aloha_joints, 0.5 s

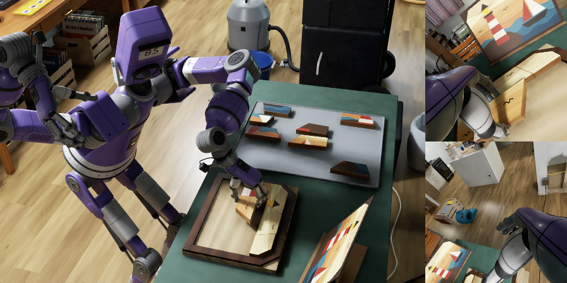R joints 70 123 17 88 117 -96 96, 326 -424 502, 62 53 -57, 40 -85 -35, 96, tips 15 -12 123, 21 106 124, 4 106 125, -13 107 122. L joints 143 3 -109 95 72 -81 108, 538 -76 72, 2 1 -100, -97 -25 -2, 49, tips 15 -14 124, 24 -78 125, 6 -78 125, -10 -42 56. Torso joints 352. Base. Camera 1118 -1090 1151, -46 67 -59, 84 54 -4
[2.491, 0.059, -1.909, 1.653, 1.265, -1.412, 1.885, 0.51, 0.015, -0.014, 0.124, 0.024, -0.078, 0.125, 0.006, -0.078, 0.125, -0.010, -0.042, 0.056, 1.224, 2.142, 0.290, 1.541, 2.048, -1.676, 1.681, 1.00, 0.015, -0.012, 0.123, 0.021, 0.106, 0.124, 0.004, 0.106, 0.125, -0.013, 0.107, 0.122, 0.352, 0.000, 0.000, 0.000]

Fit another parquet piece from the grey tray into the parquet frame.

[2.491, 0.057, -1.909, 1.651, 1.266, -1.413, 1.884, 0.36, 0.016, -0.037, 0.120, 0.023, -0.067, 0.124, 0.006, -0.067, 0.123, -0.010, -0.042, 0.056, 1.224, 2.140, 0.289, 1.541, 2.047, -1.675, 1.681, 1.00, 0.015, -0.012, 0.123, 0.021, 0.106, 0.124, 0.004, 0.106, 0.125, -0.013, 0.107, 0.122, 0.352, 0.000, -0.013, 0.017]
